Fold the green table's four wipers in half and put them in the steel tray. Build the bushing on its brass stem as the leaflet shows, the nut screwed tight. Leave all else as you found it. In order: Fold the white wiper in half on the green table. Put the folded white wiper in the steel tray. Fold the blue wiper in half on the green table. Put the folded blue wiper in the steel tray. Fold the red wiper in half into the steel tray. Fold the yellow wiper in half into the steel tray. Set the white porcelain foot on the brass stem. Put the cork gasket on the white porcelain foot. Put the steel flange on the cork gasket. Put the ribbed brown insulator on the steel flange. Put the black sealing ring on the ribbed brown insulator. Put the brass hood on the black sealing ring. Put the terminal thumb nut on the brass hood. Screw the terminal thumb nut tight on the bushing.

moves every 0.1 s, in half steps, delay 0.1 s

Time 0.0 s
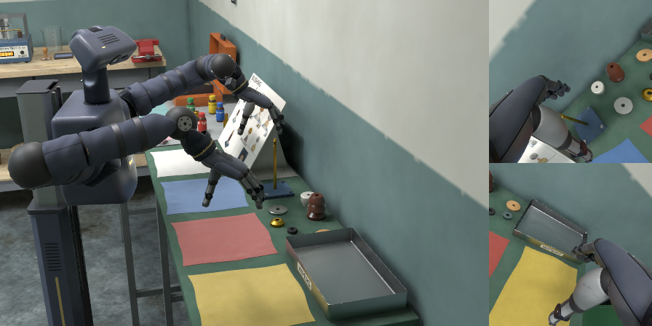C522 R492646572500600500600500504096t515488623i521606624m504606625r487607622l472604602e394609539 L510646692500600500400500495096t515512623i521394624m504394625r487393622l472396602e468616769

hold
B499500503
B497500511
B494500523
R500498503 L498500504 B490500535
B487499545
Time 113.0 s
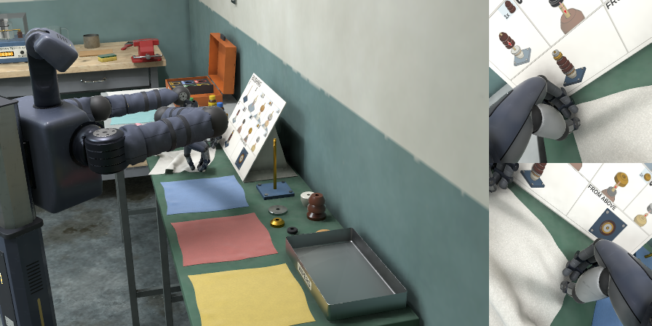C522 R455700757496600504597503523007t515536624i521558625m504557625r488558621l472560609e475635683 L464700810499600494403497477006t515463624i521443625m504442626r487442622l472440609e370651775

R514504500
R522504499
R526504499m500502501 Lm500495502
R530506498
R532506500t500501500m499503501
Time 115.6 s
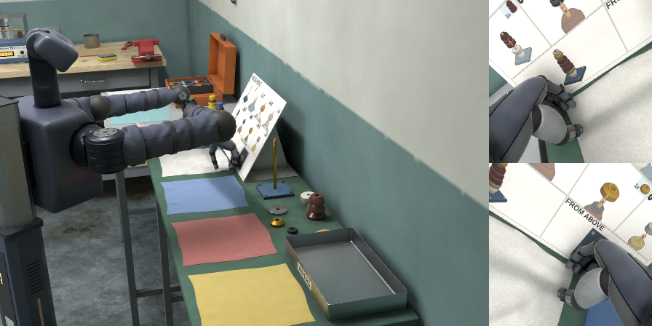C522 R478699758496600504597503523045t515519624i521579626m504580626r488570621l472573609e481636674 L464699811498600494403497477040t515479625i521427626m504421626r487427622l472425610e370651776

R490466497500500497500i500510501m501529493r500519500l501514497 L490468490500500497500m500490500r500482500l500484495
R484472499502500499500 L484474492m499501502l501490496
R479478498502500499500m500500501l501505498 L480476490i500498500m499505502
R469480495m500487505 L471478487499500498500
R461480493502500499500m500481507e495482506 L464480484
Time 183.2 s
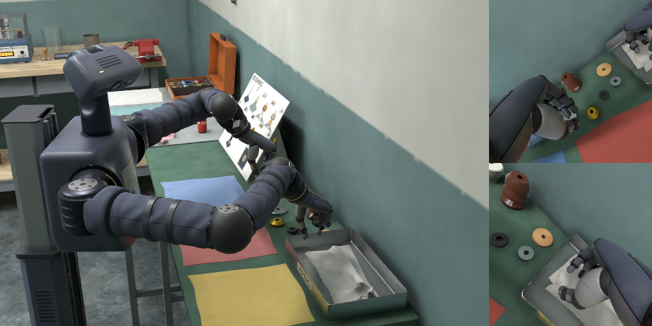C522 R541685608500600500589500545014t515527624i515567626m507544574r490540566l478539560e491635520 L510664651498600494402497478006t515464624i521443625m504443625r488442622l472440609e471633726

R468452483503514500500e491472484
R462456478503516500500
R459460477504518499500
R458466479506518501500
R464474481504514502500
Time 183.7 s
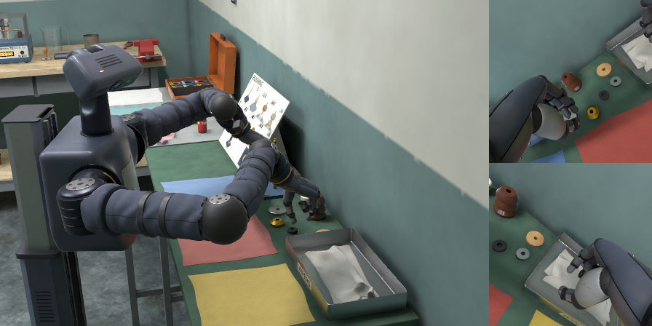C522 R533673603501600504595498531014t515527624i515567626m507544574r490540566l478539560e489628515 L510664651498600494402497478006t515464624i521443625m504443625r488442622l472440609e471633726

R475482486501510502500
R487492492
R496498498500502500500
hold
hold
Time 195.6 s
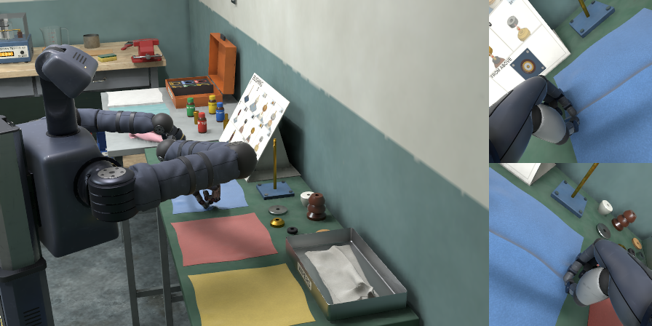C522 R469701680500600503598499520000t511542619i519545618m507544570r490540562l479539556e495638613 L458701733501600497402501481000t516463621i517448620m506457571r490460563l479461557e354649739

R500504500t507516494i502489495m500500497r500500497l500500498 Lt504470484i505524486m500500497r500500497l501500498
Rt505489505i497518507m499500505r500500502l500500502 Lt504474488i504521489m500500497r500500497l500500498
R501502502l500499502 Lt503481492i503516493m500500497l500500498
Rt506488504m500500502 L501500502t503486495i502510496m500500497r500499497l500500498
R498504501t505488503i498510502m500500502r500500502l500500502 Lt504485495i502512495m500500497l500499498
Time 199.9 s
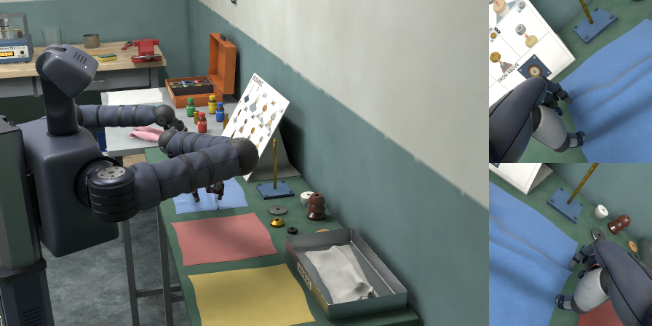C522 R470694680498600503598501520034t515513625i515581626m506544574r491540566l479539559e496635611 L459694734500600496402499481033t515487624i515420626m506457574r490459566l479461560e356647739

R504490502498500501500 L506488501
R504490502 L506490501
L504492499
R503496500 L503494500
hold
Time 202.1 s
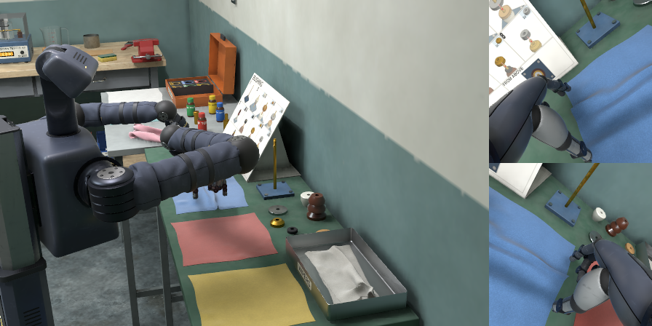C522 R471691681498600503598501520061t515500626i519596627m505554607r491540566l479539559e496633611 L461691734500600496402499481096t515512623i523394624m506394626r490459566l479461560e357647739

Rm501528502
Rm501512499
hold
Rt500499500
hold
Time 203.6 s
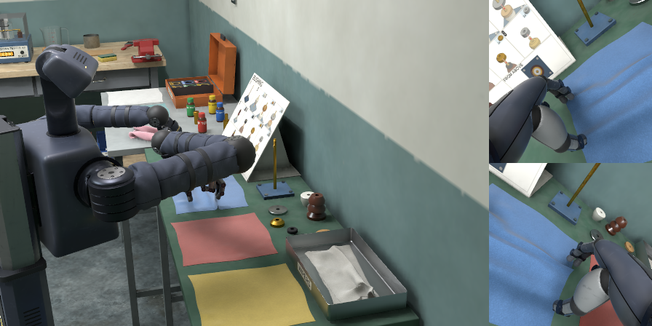C522 R467693681503600505598496520068t515505625i524588626m506586625r491540566l479539559e494634614 L456694732504600497402504480062t515491624i523415625m506413625r490459566l479461560e351647739

R490512500500500497500t500503500i500498500m500499500r499500500l500500501 L492512499500500497500t500492500i500504500m500504500r500500499l500500499
R493514500t500502500i500497500l500500501 L493514497500500497500t500503500i501499500m500501500r499500500l500500501
R497514500500502497500t500504500i500498500m500499500r500500501l501500500 L495516496
R497514500t500501500i500500499m500501500 L496514498500500497500r500500501
R496514498 L497514500t500502500i500499500
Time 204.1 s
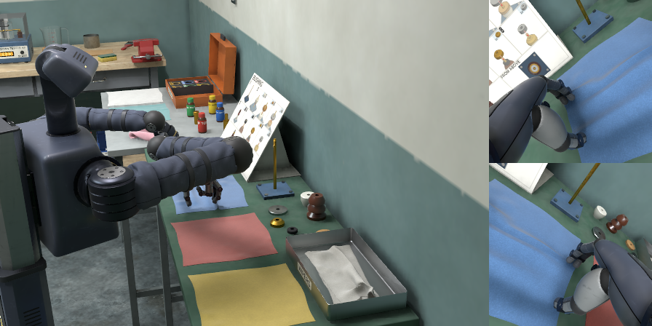C522 R465697681506600505598494519059t515509625i524584626m506583625r490540566l479539560e492636616 L455697731506600498402506480059t515490624i524416625m507416625r490460566l479461560e348648738

R499512498i500501500 L497512500
R500508500 L500508500
hold
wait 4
L500502500
R500502500 L500504500
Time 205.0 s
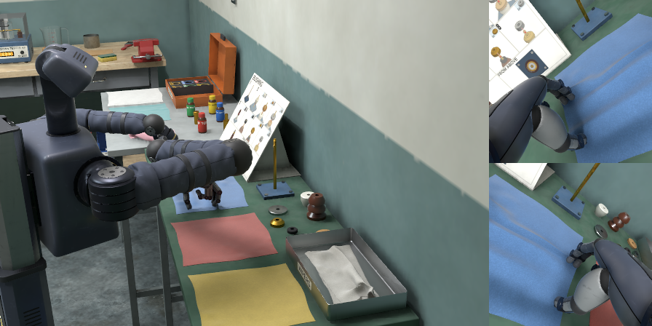C522 R465699681506600505598494519060t515509625i524584626m506584625r490540566l479539559e492637617 L454699731507600498402507480060t515491624i524416625m507416625r490459566l479461560e347649738

L500506500
R499502498 L500506500
R500502500
L500508500
R500502500
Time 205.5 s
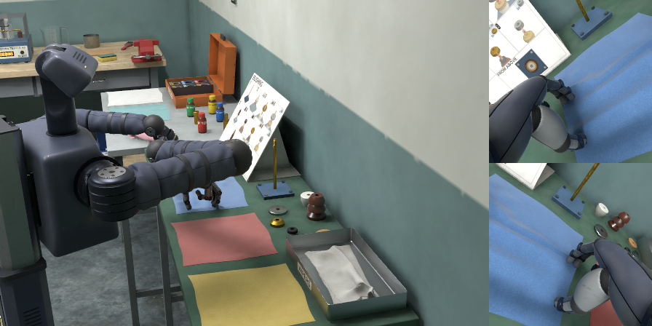C522 R465700680506600505598493519060t515509625i524584626m506584625r490540566l479539559e492637617 L454700731507600498402507480060t515491624i524416625m507416625r490459566l479461560e348649738

R500502500
L499506498
R501502502
L500506500
R500502500
Rt500500499
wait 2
R500502500 L497506500t501499500
hold
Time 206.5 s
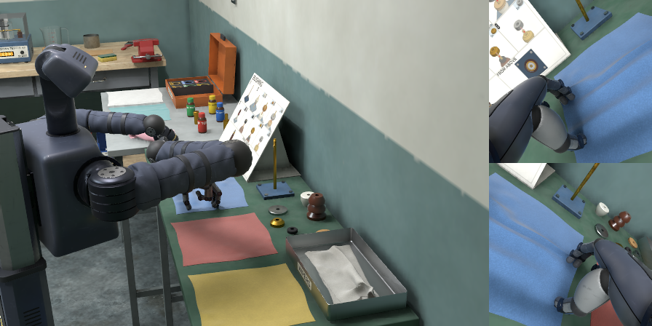C522 R464700680505600505598494519060t515509624i524584626m506584625r490540566l479539559e492638617 L454700731507600498402506480060t515491624i524416625m507416625r490459566l479461560e348649738

R494504499 L494506499
R492504499t500500501 L489506498
R489504498499498498500 L486508498t501501500
R489504498t500497501 L485508496
R486504498t500495501 L482508496t501506500
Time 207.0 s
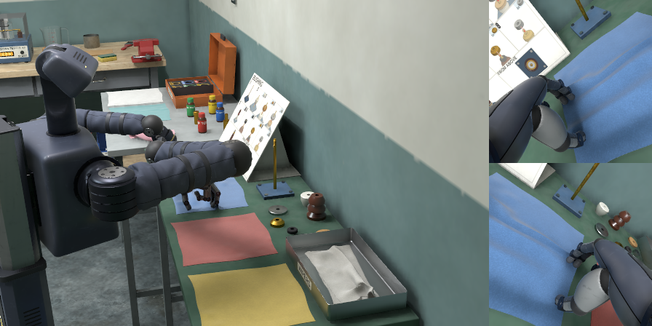C522 R463700680506600505598493519056t515513624i524584626m506584625r490540566l479539559e492638618 L453700731507600498402507480055t515486624i524416625m507416625r490459566l479461560e346649738

R486504498500500500500t500492500 L482508496t501508501
R483504497t499490500 L482508496t501511501
R483506497t499489500 L482508496t501512501
R483504497t499489500 L480510497t501514500
R485504496t499489500 L482510498t501514500
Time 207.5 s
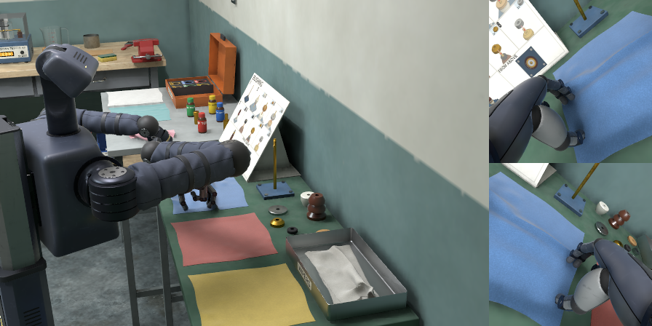C522 R461700680506600505598493519056t515514624i524584626m506584625r490540566l479539559e491639619 L450700730507600498402507480053t515484624i524416625m507416625r490459566l479461560e343648737

R486504498t500489500 L484510499t500516500
Rt500490499 L486508498t500516500
R493506500t500490499 Lt499516499
hold
Lt500512499
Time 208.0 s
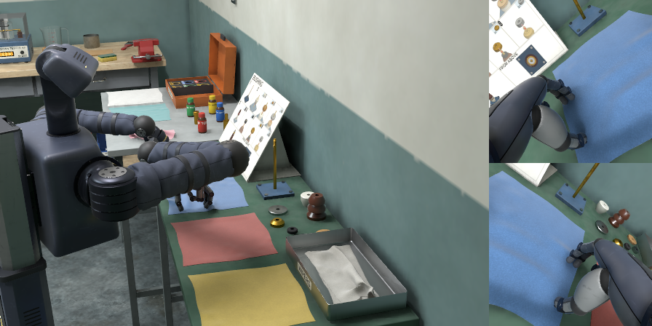C522 R458700679506600505598493519060t515509624i524584626m506584625r490540566l479539559e490639620 L447700730507600498402507480060t516491625i524416625m507416625r490459566l479461560e340648737

Lt500510499
hold
Lt500508499
Rt500492500
R497502500 Lt499507500
R498498501500498500500e500488500 L496504501498498501500t499506500e497504500
R501492502500496503500e502476496 L498498501498498504500e501500502
R508486501498496504500t500499500e507468490 L501492502498496504500t499504499
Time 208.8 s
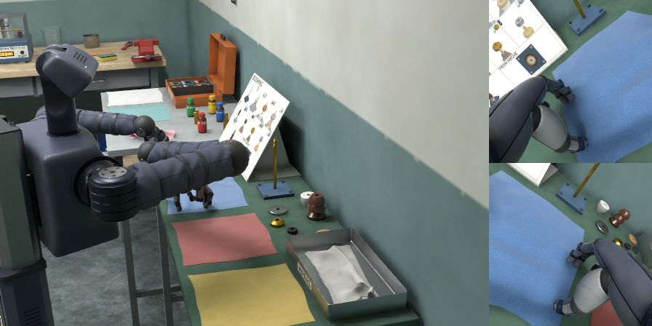C522 R458700679505600505598494520066t515504624i524584626m506584625r490540566l479539559e490638620 L447700730506600498402506479064t515495624i524416625m507416625r490459566l479461560e340648737

R514484502497496507500t500506500e511472485 L508486501499496506500t500498500
R516486501497496507500t500507500 L513488501499496508500t500493500
R520490503499496508500t500506500 L518490504499498508500
R523498505499498508500 L522498507499500508500t500495500
R526500506497500510500 L526500506499500508500
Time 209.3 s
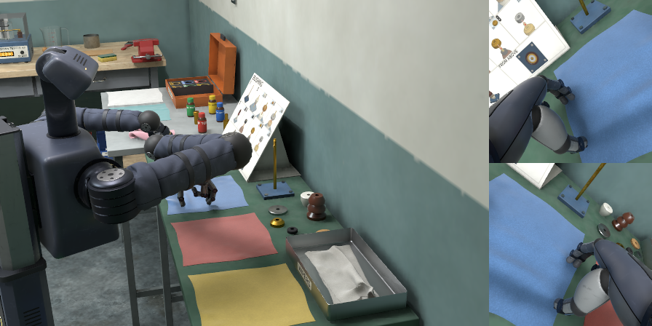C522 R461697680499600503597500524062t515507624i524584626m506584625r490540566l479539559e492633616 L449697731500600496403499476063t515494624i524416625m507416625r490459566l479461560e345648738

R526502506499500508500 L526502506499500508500
R521504505499500506500 L521504505497500507500
R511508502 L511506502
R503510500 L503510500
R500512500500500500500 L500512500
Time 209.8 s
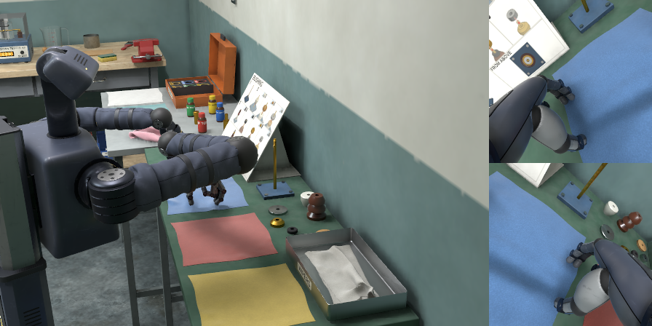C522 R467698681493600502597506524061t515508624i524584626m506584625r490540566l479539559e495634612 L454698732494600494403493477061t515492624i524416625m507416625r490459566l479461560e354649739

R498510501 L499510498
hold
L499504498
Lm500499501
hold
hold
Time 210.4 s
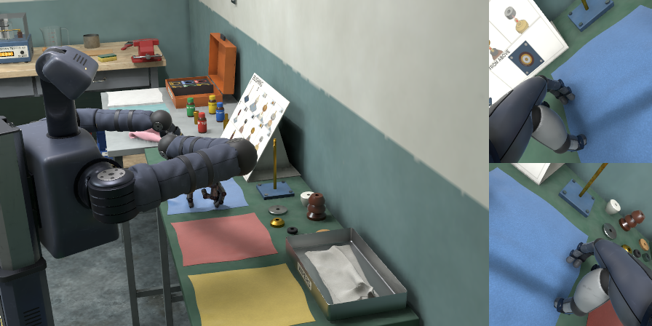C522 R467699681493600502597506524061t515508624i524584626m506584625r490540566l479539559e495635612 L454700732495600495403494477061t515491624i524416625m506416625r490459566l479461560e353650739

R500502500
R500506500 L500506500m500499501
hold
R500506500
hold
Lm500498501
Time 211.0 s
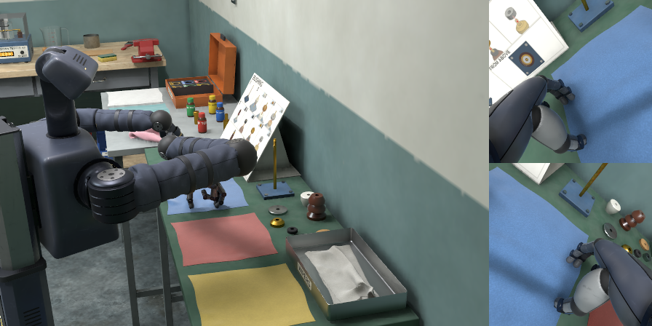C522 R467700681494600502597506524061t515508624i524584626m506584625r490540566l479539559e495636613 L454700732495600495403494477060t515491624i524416625m506416625r490459566l479461560e353650739

hold
hold
L499508498m500497501
Rm500500501
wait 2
L498508501
R497504500 L497508500
R494504499 L494508499
R490506497 L492506499
R488506497 L488508497
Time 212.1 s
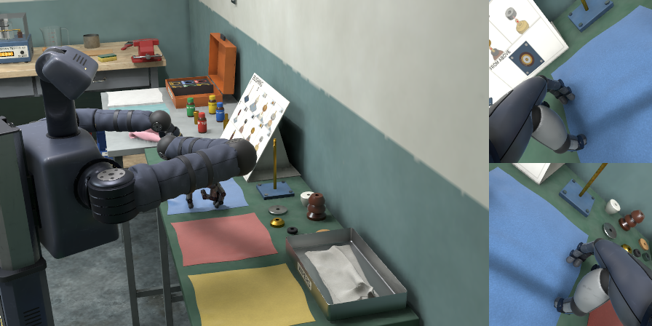C522 R466700681494600502597505524062t515509624i524584626m506586625r490540566l479539559e495636613 L454700732495600495403494477061t515491624i524416625m506414625r490459566l479461560e353650739

R488504497 L485508496
R485504496m500495500 L483506497
R485506496m500493500 L483506497m500505500
R483504497m500492500 L483506497m500508500
R482504496m499491500 L482506496m500509499
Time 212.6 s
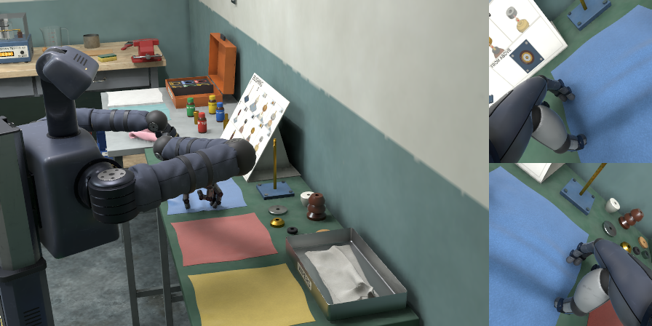C522 R464700680494600502597505524063t515509624i524584626m507589626r490540566l479539559e494636614 L451699731496600495403494477064t515491624i524416625m506408626r490459566l479461560e350649739

R482504496 L482506496m500510499
R485504496m499493500 L485506496m500509499
R488504497m500494499 L489506498m500507500
R490504497 L489504498m500506500
R492504499 Lm500505500
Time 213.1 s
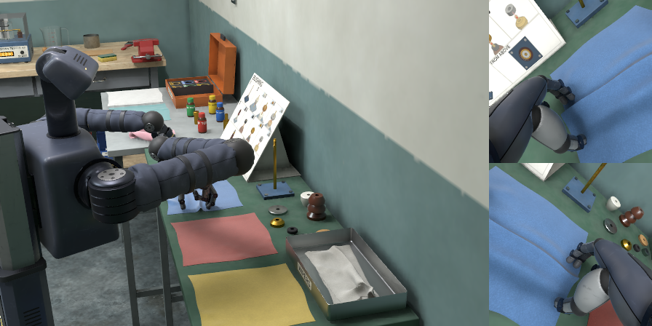C522 R460700680494600502597506524060t515509624i524584626m506583625r490540566l479539559e493636615 L448700730495600495403494477061t515491624i524416625m506416625r490459566l479461560e347649738

hold
Rm500498500 Lm500503500
Rm500499500 Lm500502500
hold
R497500500m500500501 L496502501m500501500
R496492498 L494494499
R496482498500500503500m500500501 L494486499
R498472497m500501500 L496476498501500502500m499499500
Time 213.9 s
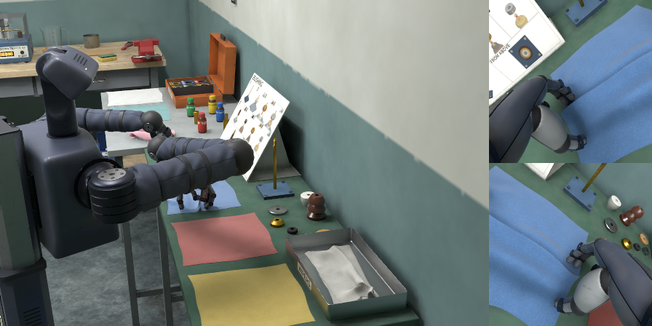C522 R459700679493600502597506524060t515509624i524584626m506582626r490540566l479539559e493636616 L447699730494600494403493477060t515491624i524416625m507418625r490459566l479461560e346649738

R500470497m500502500 L499470498m500498500
R504474499 L503474500m500497500
R512480503 L511480502
R526486509e506488491 L526486506
R539492509e510490486 L540490508
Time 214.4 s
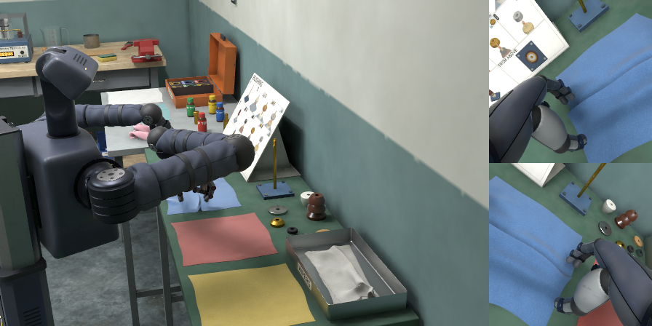C522 R460693679492600502597507524061t515509624i524584626m506584626r490540566l479539559e494633614 L447693730494600495403493477061t515491624i524416625m506416625r490459566l479461560e347647738

R543496509e513494481 L543496509
R543502509e512498482 L541502510
R541504510e512498482 L541506510
R539508509 L539510509
R531512505 L532512507
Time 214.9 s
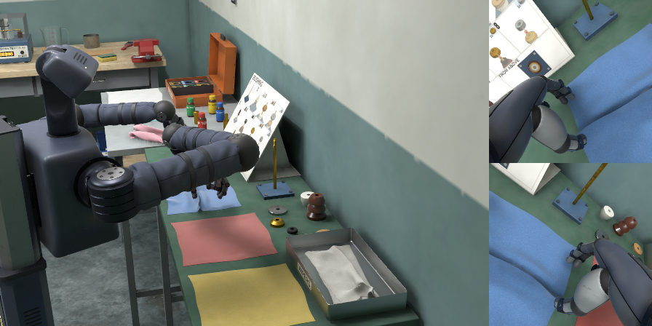C522 R471692682492600501597507524061t515509624i524584626m506584626r490540566l479539559e497632610 L458692733493600495403492477061t515491624i524416625m506415625r490459566l479461560e358648739

R521518502 L520518503
R511522502 L510522503
R504526502 L503524500
R498524501 L500522500
R500516500 L500518500
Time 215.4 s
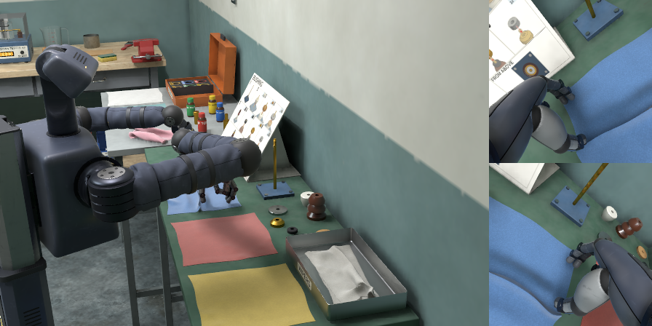C522 R476697683492600501597507524061t515509624i524584626m506584626r490540566l479539559e498635609 L463697734493600495403492477061t515491624i524416625m506415625r490459566l479461560e363650739

hold
R500502500
hold
Lm500500501
L500502500
R499502498
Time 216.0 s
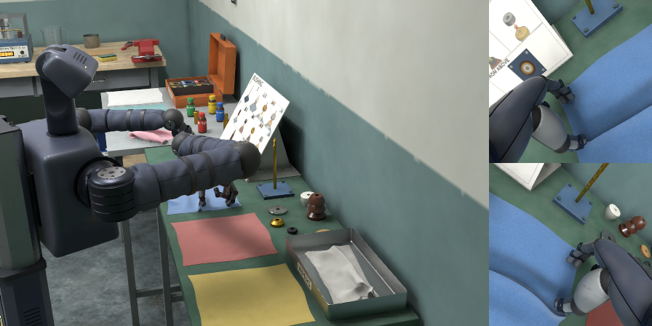C522 R476699683492600502597507524061t515509624i524584626m506584626r490540566l479539559e498636609 L463700734494600495403493477060t515491624i524416625m506416625r490459566l479461560e363651739

L500504500
R502504499 L499506498m500499500
hold
hold
R500504500m500501500 L500506500m500499501
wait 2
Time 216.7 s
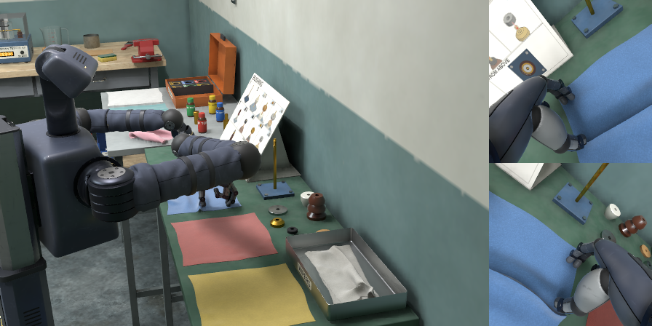C522 R476700683493600502597507524061t515509624i524584626m506584625r490540566l479539559e498636609 L463700734494600495403493477060t515491624i524416625m506416625r490459566l479461560e362651739

hold
Rm500501500 L500508500m500498501
Rm500502500
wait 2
R501504502 Lm500497501
R504504502m499501501 L503508500
R506504501 L506506501
R510504503 L508506501
R512504503m500503501 L512508503m500495501
R514506502 L515506504
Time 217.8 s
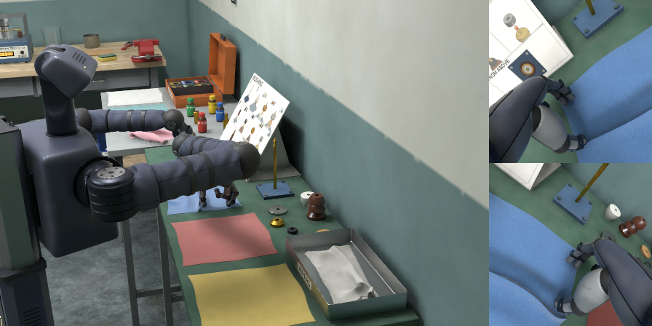C522 R476700683493600502597507524060t515509624i523584626m506582625r490540566l479539559e498636609 L464700734494600495403493476059t515491624i524416625m506418625r490459566l479461560e363651739

R517506503m500506501 L518506504m500492501
R518506504 L518506504i500498500m500491501
R518506504i501502500m500508501 L518508504i500497500
R518506504i501503500 L518508504m500491501
R518506504m500509501 L518508504m500490501
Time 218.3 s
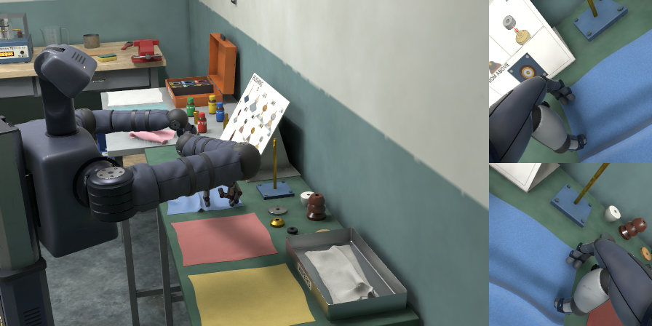C522 R479700684493600502597507524058t515509624i524583625m506581625r490540566l479539559e498637608 L467700735494600495403493477059t515491624i524417625m506418625r490459566l479461560e367652739

R518506504i500503499 L518508504i500497500
R515506504i500503500m500509502 L515508504m501490502
R512506503i500503500m500510502 L512510503
R511506502i500500501 L510510503m501490502
Ri500499500 Li500498500
